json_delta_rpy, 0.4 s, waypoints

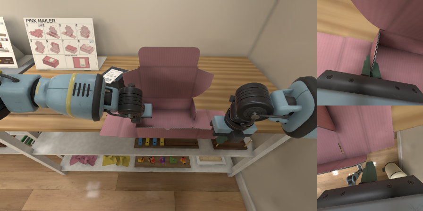R 426 -224 42, 6 0 -100, -2 -100 0, 0. L 556 79 18, 46 -1 -89, -2 -100 0, 3. Base. Head 0 47. Camera 199 -1 467, 68 0 -73, 0 -100 0

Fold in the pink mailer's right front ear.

{"right": {"position": {"x": 40.0, "y": 30.0, "z": 0.0}, "rotation": {"roll": -0.3, "pitch": -1.5, "yaw": -0.1}}, "left": {"position": {"x": -0.8, "y": 4.0, "z": -16.9}, "rotation": {"roll": 0.5, "pitch": 0.5, "yaw": -0.2}, "grip": 0.00}, "base": {"forward": 0.0, "left": -0.3, "turn_left": 0.0}, "head": {"pan": -0.8, "tilt": -0.7}}
